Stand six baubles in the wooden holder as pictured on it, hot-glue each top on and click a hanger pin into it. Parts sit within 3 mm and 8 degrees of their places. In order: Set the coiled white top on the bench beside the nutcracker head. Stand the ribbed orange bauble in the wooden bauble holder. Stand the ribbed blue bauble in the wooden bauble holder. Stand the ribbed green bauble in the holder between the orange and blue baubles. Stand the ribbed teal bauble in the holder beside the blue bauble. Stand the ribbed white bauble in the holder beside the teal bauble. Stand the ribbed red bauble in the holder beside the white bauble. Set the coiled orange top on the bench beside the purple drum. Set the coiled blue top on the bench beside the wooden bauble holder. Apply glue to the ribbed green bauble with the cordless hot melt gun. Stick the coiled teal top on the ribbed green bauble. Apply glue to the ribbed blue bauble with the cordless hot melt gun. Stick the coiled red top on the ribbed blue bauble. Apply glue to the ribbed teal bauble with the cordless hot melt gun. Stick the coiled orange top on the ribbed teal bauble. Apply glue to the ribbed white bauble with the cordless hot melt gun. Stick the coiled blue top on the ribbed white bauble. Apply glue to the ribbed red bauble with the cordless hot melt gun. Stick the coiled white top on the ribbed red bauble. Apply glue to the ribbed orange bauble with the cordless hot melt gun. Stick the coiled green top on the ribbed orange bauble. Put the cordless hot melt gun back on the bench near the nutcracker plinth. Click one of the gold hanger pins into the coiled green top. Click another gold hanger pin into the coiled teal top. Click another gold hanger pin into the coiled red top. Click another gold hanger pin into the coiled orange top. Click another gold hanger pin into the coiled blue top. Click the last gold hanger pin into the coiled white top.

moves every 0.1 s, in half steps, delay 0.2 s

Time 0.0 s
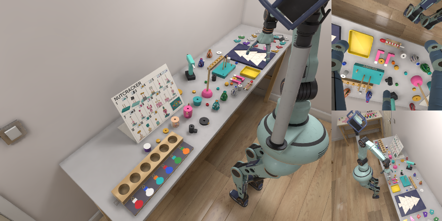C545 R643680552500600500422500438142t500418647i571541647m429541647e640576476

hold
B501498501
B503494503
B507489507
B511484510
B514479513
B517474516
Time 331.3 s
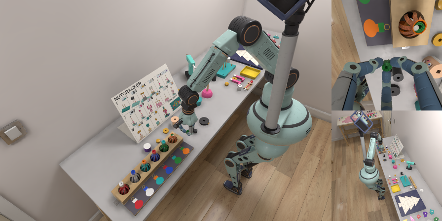C545 R518718431500600500474500597017t500484647i514508647m485508646e576596458

R542528508499494498500
R522516504
hold
hold
R499524498
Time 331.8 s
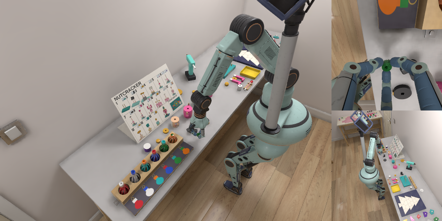C545 R532728433500600499468500595017t500484647i514508647m485508646e578594458

R500548500
R498548501
R498536501
R500518500
Rt500503499i498499499m502500500
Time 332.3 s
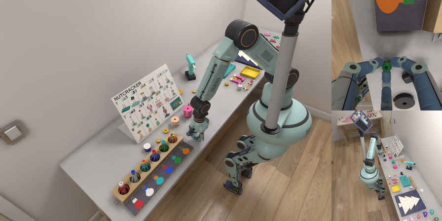C545 R532736433500600500468501595017t500484647i514508647m485508646e573599456

hold
R500502500
Rt500502499i498499499
Rt500501500i499500500m501500500
Rt500499500i501500500m499500500
Rt500496500i503501500m497501500
Rt500494500i505502500m495503500
Rt500493500i506504500m493504500
hold
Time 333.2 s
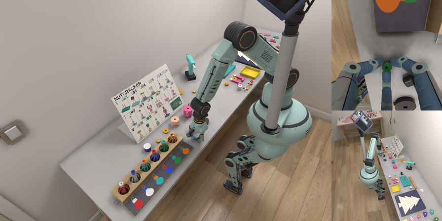C545 R532737433500600499468501595019t500483647i515508647m484509647e572600456

Rt500498500i504503500m495503500
Ri503502500
Ri502501500
Ri500499500m501500500
Ri499499500m503499500
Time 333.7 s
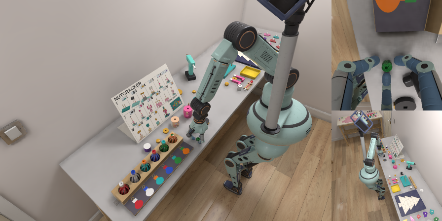C545 R532738433500600499468501595034t500476647i521512647m476513647e572601456

Rt500503499i497498499m503498499
R500494500t500502499i498499499m502499499
R500470504501500502500t500494500i505503500m495503500
R502440513500498504500t500480501i517510501m484509501
R503416532501496511500t500472501i524514501m477513501
R506406555500494518500t500477500i520512500m481511500
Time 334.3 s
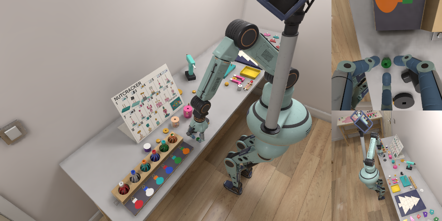C545 R532733433499600500468500595036t500474646i522513646m477514646e573599456

R507402571499494521500
R507404580500494522500
R507410584502494521500
R506416591502492521500
R507422597500492522500
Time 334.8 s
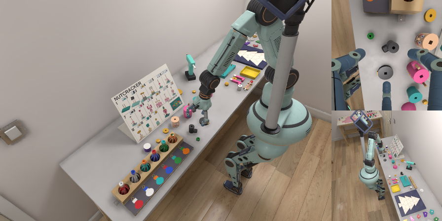C545 R533708450481598498464494593087t500448647i545526646m455526647e595581470

R509430601500494522500
R507434606502494521500
R508440608502494521500
R510446612502494521500
R510450616503492523500
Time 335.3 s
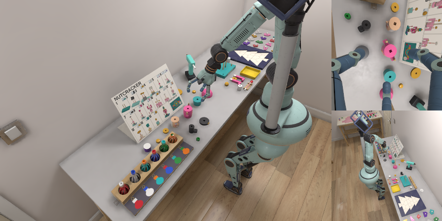C545 R534687478461592496459487590088t500448647i545526646m455526646e622572480

R513458619503492523500
R516464620501494524500
R518472619500494522500
R520478622502492521500
R522486626503492523500
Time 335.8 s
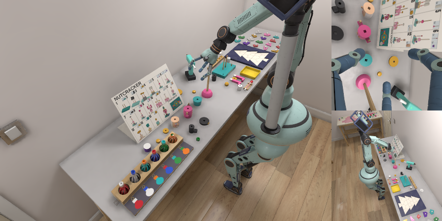C545 R538675509442581493458478588088t500448647i545526646m455526646e633570478

R525494624503494523500
R528500625503494523500
R530506624501494524500
R527518619500494522500
R524532618502494521500
